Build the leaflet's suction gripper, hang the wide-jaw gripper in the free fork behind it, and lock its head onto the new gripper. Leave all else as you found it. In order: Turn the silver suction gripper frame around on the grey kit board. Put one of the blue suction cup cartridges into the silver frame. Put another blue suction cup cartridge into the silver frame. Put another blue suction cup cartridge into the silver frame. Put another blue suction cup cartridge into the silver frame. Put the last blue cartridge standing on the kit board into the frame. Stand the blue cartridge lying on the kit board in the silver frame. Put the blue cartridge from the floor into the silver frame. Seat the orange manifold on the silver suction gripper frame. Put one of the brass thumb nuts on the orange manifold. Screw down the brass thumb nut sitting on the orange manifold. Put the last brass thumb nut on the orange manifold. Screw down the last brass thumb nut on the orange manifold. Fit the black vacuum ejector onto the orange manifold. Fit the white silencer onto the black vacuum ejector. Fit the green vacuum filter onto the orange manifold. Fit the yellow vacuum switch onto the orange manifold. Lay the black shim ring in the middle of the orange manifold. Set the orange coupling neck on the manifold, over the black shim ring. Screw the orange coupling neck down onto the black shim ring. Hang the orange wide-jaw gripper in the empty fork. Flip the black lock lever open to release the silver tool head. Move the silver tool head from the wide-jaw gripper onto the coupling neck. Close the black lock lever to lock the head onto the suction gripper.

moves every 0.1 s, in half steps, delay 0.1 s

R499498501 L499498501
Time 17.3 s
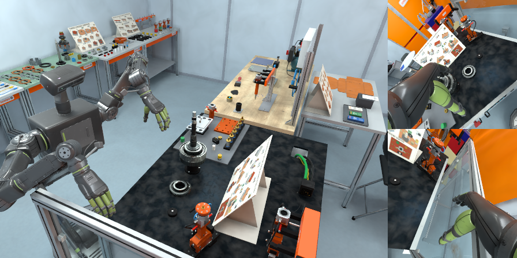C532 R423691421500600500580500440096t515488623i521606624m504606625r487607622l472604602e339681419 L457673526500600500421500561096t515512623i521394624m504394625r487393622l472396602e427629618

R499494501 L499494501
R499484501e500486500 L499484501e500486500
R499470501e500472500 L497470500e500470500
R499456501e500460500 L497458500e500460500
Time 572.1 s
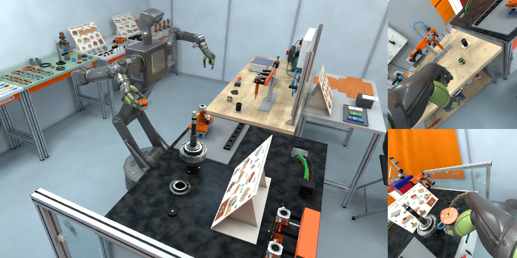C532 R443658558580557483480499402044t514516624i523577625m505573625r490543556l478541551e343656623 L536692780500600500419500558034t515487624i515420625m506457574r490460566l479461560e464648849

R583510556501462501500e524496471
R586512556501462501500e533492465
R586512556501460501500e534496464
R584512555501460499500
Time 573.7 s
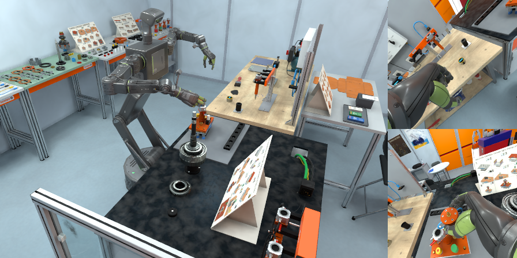C532 R516677604551558564577502437044t514516624i523577625m505573625r490543556l478541551e394654593 L536692780500600500419500558034t515487624i515420625m506457574r490460566l479461560e464647849

R520506514500492500500
hold
hold
hold
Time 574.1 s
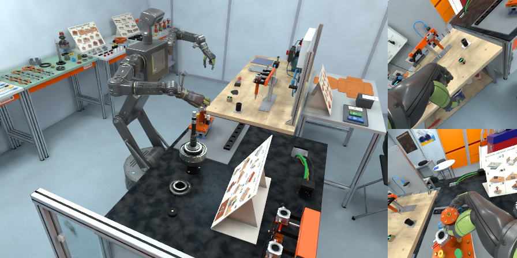C532 R520679607547558566581502441044t514516624i523577625m505573625r490543556l478541551e401655592 L536692780500600500419500558034t515487624i515420625m506457574r490460566l479461560e464647849

R499496499
hold
hold
hold
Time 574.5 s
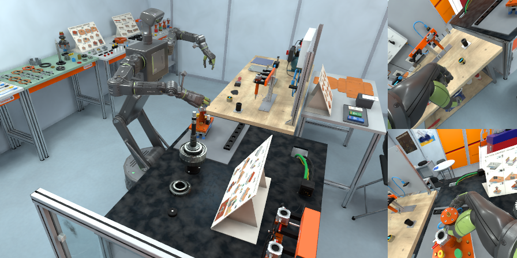C532 R520679607548558566580502441044t514516624i523577625m505573625r490543556l478541551e401655592 L536692780500600500419500558034t515487624i515420625m506457574r490460566l479461560e464647849

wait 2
R494496500
R492496500
R493496501
hold
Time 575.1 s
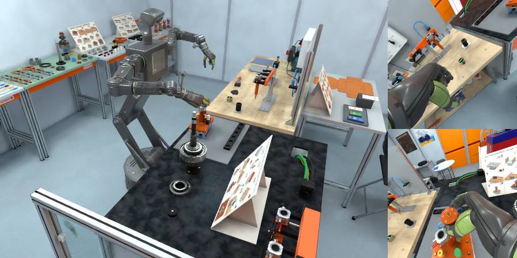C532 R520679607548558566580502441044t514516624i523577625m505573625r490543556l478541551e400655592 L536692780500600500419500558034t515487624i515420625m506457574r490460566l479461560e464647849

hold
R496496518
R494498537
R492498547499500499500e496490499
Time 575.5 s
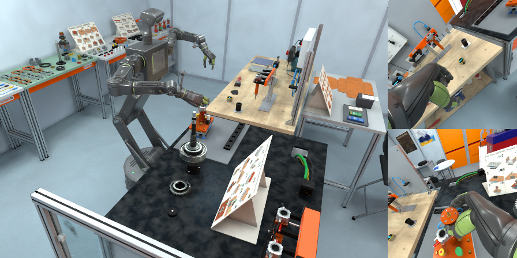C532 R519679609547558566580502441044t514516624i523577625m505573625r490543556l478541551e400655592 L536692780500600500419500558034t515487624i515420625m506457574r490460566l479461560e464647849

R492498549e497488497
R494498548
R494500542
R497506525
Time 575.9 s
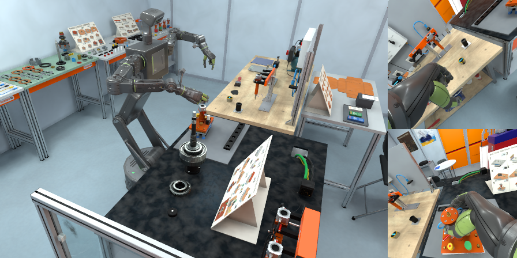C532 R518680619548558566580501441044t514516624i523577625m505573625r490543556l478541551e399653592 L536692780500600500419500558034t515487624i515420625m506457574r490460566l479461560e464648849

R497512511
R497516503
R497514500
R496514499
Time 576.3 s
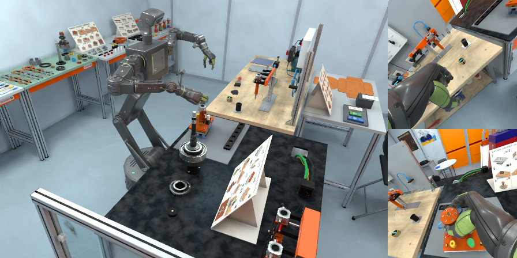C532 R518682622548558566580501441044t514516624i523577625m505573625r490543556l478541551e400654592 L536692780500600500419500558034t515487624i515420625m506457574r490460566l479461560e464648849

R497512500
R497512500
R497512500t505524495m501491497
R497512500
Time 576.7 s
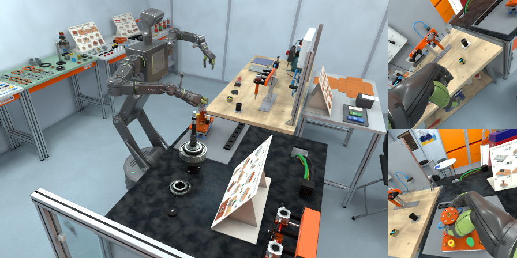C532 R518686622548558566581501441044t514516624i523577625m505573625r490543556l478541551e400655592 L536692780500600500419500558034t515487624i515420625m506457574r490460566l479461560e464648849

R497510500
hold
hold
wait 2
Rt502524495i498485497
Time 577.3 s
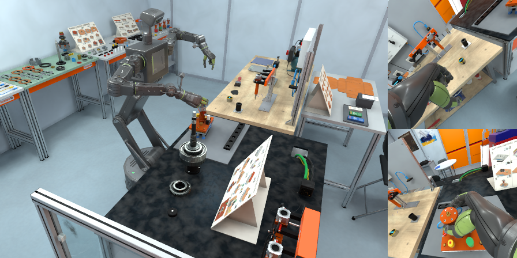C532 R518687621548558566581500441044t516516624i524577625m507573625r490543556l478541551e400655592 L536692780500600500419500558034t515487624i515420625m506457574r490460566l479461560e464648849

hold
R496506501
hold
Rt501518497i498488499m500493499
Rt500506500i499496500m500498500
Rt500499500i500501500m500501500
R499504501t500497500i500503500m500503500
R499502501t500495500i500504500m500504500
Rt499487500i500513500m499516500r500498504l500500503
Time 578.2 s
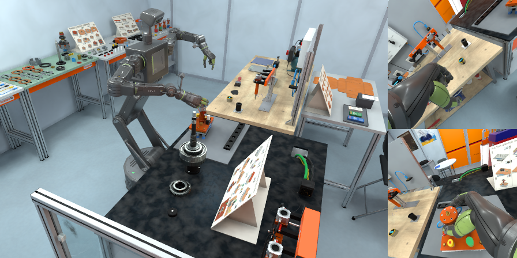C532 R518688621548558566580501441048t516514625i524580626m507575625r490543556l478541551e400655592 L536692780500600500419500558034t515487624i515420625m506457574r490460566l479461560e464648849

Rt499490500i500509500m499514500r500499503l500499503
R497496500t499495500m499509500r500498506l501498506
Rr500499504l500499503
R492500491i500499500l500500503
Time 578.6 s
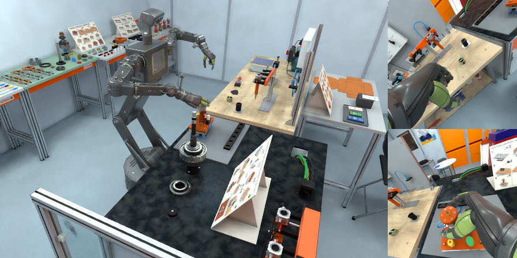C532 R518688622548558566580501441071t515504625i524590626m506589625r490541561l478540556e400655592 L536692780500600500419500558034t515487624i515420625m506457574r490460566l479461560e464648849

R489502483r500500502l500500502
R490500479r500500502
R495494480r500500502
R499490482r500500502l501500501
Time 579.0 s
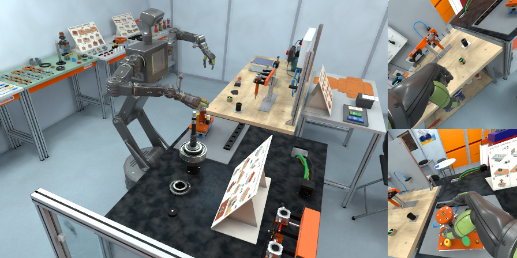C532 R517688618548558566580501441070t515504625i524589626m506590625r490540564l478540558e398655592 L536692780500600500419500558034t515487624i515420625m506457574r490460566l479461560e464648849

R502490482r500500502
R503492483
R504494482l500499501
R505496479t500504500
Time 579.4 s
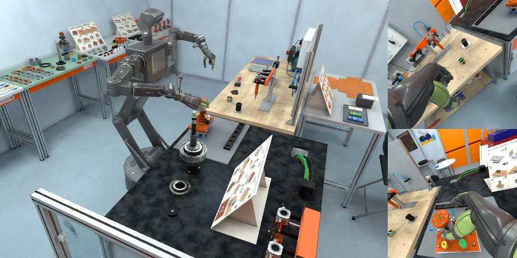C532 R517687615548558566581501441073t515501624i524589626m506590625r490540566l479540559e398655592 L536692780500600500419500558034t515487624i515420625m506457574r490460566l479461560e464648849

R505502476
R503508477t500505500
R503510480t499505500
R503512483
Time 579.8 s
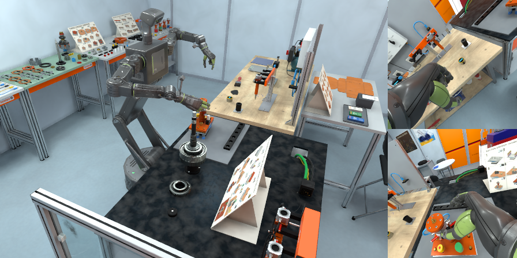C532 R518688610548558566580501441071t517503624i524589626m506590625r490540566l479539560e399656592 L536692780500600500419500558034t515487624i515420625m506457574r490460566l479461560e464648849

R503514486t498504500
R500510492t497504500
Rt495503500
hold
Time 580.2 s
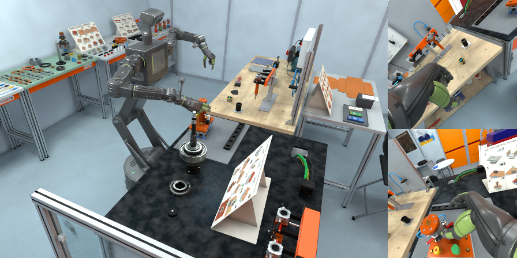C532 R519689608548558566580501440069t519505624i524589626m506590625r490540566l479539560e400657592 L536692780500600500419500558034t515487624i515420625m506457574r490460566l479461560e464648849

Rt493503500
R497502500
R494492494499498499500t492503500
R490480487497498497500
R483466480t493501499
R476456473t501498500
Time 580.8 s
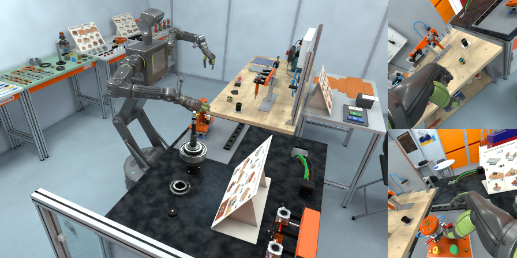C532 R518688606548558566581500441067t512507624i524589626m506589625r490540566l479539560e399657592 L536692780500600500419500558034t515487624i515420625m506457574r490460566l479461560e464648849

R469446463t504497500
R464440454
R462436450
R464442451t501499500
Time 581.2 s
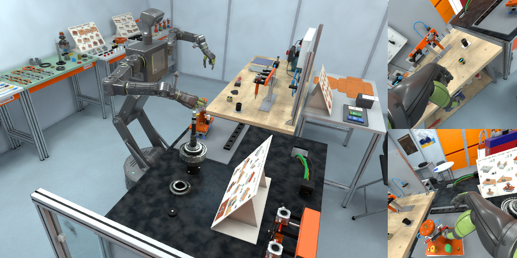C532 R511675597548558565581500441069t514505624i524589626m506589625r490540566l479539560e394655593 L536692780500600500419500558034t515487624i515420625m506457574r490460566l479461560e464648849

R472454463
R481468474
R490482487
hold
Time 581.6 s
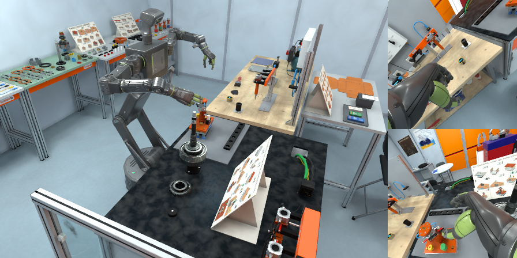C532 R506667590548558566581500441070t515504624i524589626m506589625r490540566l479539560e391653594 L536692780500600500419500558034t515487624i515420625m506457574r490460566l479461560e464648849

hold
hold
R499498501
R500498503
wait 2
R500498500
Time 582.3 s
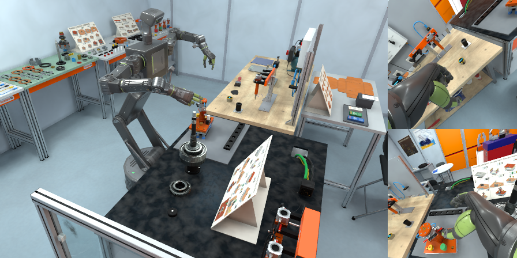C532 R506667590548558566581500441070t515504624i524589626m506589625r490540566l479539560e391653594 L536692780500600500419500558034t515487624i515420625m506457574r490460566l479461560e464648849

hold
hold
hold
hold
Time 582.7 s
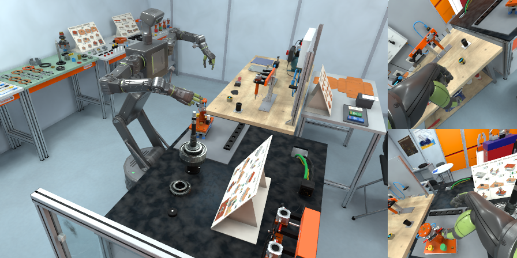C532 R506667590548558566581500441070t515504624i524589626m506589625r490540566l479539560e391653594 L536692780500600500419500558034t515487624i515420625m506457574r490460566l479461560e464648849

hold
hold
hold
hold
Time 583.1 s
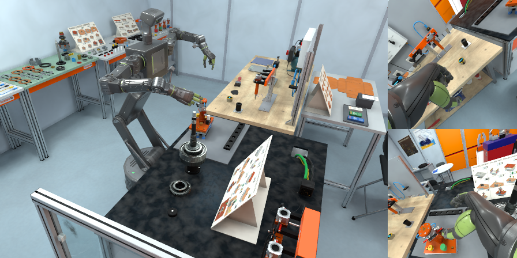C532 R506667590548558566581500441070t515504624i524589626m506589625r490540566l479539560e391653594 L536692780500600500419500558034t515487624i515420625m506457574r490460566l479461560e464648849

done
